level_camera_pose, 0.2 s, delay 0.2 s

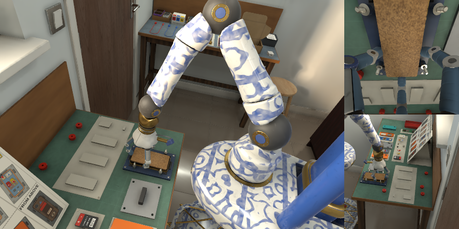R -25 705 536, -6 100 0, -66 -4 -75, 72, tips 0 -45 146, 39 22 147, -36 22 146. Base. Camera 737, 9 66 74, 99 -13 0
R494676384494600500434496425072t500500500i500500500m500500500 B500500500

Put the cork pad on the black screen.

R494676384494600500434496425076t500499500i501501500m498501500
